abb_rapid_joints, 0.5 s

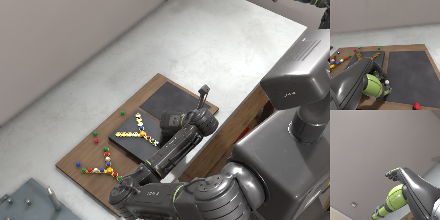R joints 40 36 34 134 -97 85 -86, 369 -256 488, 30 95 6, 95 -30 7, 96, tips 15 -12 123, 21 106 124, 4 106 125, -13 107 122, -28 104 102. L joints 46 19 -75 120 5 -105 121, 426 0 40, 26 -36 -89, -81 -59 0, 10, tips 15 -29 124, 15 -65 125, 7 -44 75, -10 -40 66, -22 -39 59. Torso joints 385. Camera -157 536 1093, 48 -41 -78, -65 -76 0
T_ROB_R: MoveAbsJ [40.1,35.6,34.5,133.6,-97.0,85.0,-86.1], vmax, fine, tool0;
T_ROB_R: g_MoveTo 96.0;
T_ROB_R: Set_thumb [14.9,-12.0,123.1];
T_ROB_R: Set_index [21.1,105.6,124.2];
T_ROB_R: Set_middle [3.9,106.3,125.3];
T_ROB_R: Set_ring [-12.6,106.7,121.6];
T_ROB_R: Set_little [-28.2,104.3,102.2];
T_ROB_L: MoveAbsJ [45.7,19.0,-75.3,120.2,5.3,-105.4,120.7], vmax, fine, tool0;
T_ROB_L: g_MoveTo 10.3;
T_ROB_L: Set_thumb [15.2,-29.0,124.3];
T_ROB_L: Set_index [15.0,-64.5,125.2];
T_ROB_L: Set_middle [6.6,-44.0,74.6];
T_ROB_L: Set_ring [-9.8,-40.1,66.1];
T_ROB_L: Set_little [-21.6,-39.0,59.4];
Set_torso [385.3];

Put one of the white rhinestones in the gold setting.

T_ROB_R: MoveAbsJ [40.0,35.6,34.4,133.5,-97.0,84.9,-86.3], vmax, fine, tool0;
T_ROB_L: MoveAbsJ [44.3,19.8,-76.0,118.4,4.0,-102.6,121.0], vmax, fine, tool0;
T_ROB_L: g_MoveTo 10.4;
T_ROB_L: Set_thumb [15.2,-28.9,124.3];
T_ROB_L: Set_index [14.7,-64.8,125.2];
T_ROB_L: Set_middle [6.5,-43.9,74.3];
T_ROB_L: Set_ring [-9.9,-40.1,66.2];
T_ROB_L: Set_little [-21.4,-38.8,59.2];
